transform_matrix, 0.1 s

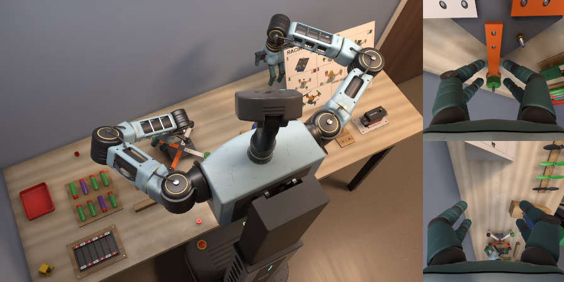R 424 -281 269, 0 0 -100, -100 1 0, 85, tips 19 -51 131, 19 50 131, -19 51 131, -19 -50 131. L 450 160 41, 30 28 -91, -68 73 0, 28, tips 19 23 131, 19 -22 131, -19 -26 131, -19 26 131. Base. Camera -325 367 1477, 42 -24 -88, -45 -89 3
right matrix: -0.008 -1.000 -0.001 0.424 -1.000 0.008 0.003 -0.281 -0.003 0.001 -1.000 0.269; gripper: 0.085; thumb: 0.019 -0.051 0.131; index: 0.019 0.050 0.131; middle: -0.019 0.051 0.131; ring: -0.019 -0.050 0.131
left matrix: -0.667 -0.681 0.304 0.450 -0.620 0.733 0.281 0.160 -0.414 -0.001 -0.910 0.041; gripper: 0.028; thumb: 0.019 0.023 0.131; index: 0.019 -0.022 0.131; middle: -0.019 -0.026 0.131; ring: -0.019 0.026 0.131
base: 0.000 0.000 0.000

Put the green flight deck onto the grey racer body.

right matrix: -0.008 -1.000 -0.002 0.423 -1.000 0.008 0.003 -0.281 -0.003 0.002 -1.000 0.269; index: 0.019 0.051 0.131; middle: -0.019 0.050 0.131; ring: -0.019 -0.051 0.131
left matrix: -0.666 -0.681 0.305 0.450 -0.620 0.732 0.280 0.160 -0.414 -0.003 -0.910 0.041; gripper: 0.033; thumb: 0.019 0.025 0.131; index: 0.019 -0.024 0.131; middle: -0.019 -0.024 0.131; ring: -0.019 0.024 0.131
